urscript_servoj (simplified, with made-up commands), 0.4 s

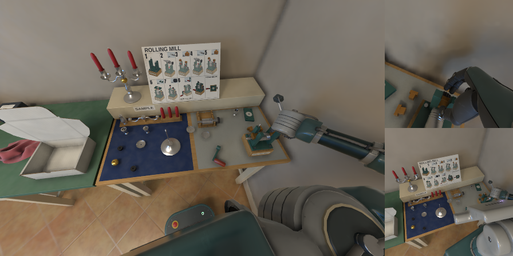R joints 98 108 -120 128 32 -85 139, 320 -519 158, 33 -8 -94, -20 -98 2, 33, tips 15 23 124, 24 71 125, 6 71 125, -10 40 63, -22 40 56. Torso joints 734. Camera 120 -29 665, 55 -18 -82, -31 -95 0
servoj([1.7055, 1.8868, -2.1006, 2.2315, 0.5529, -1.4779, 2.4259])
rq_move(168)
set_thumb([0.015, 0.023, 0.124])
set_index([0.024, 0.071, 0.125])
set_middle([0.006, 0.071, 0.125])
set_ring([-0.010, 0.040, 0.063])
set_little([-0.022, 0.040, 0.056])
set_torso([0.734])

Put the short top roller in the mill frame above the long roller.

servoj([1.7209, 1.8703, -1.9507, 2.2464, 0.6686, -1.5336, 2.2219])
rq_move(133)
set_thumb([0.015, 0.016, 0.124])
set_index([0.024, 0.077, 0.125])
set_middle([0.006, 0.077, 0.125])
set_ring([-0.010, 0.041, 0.065])
set_little([-0.022, 0.040, 0.058])
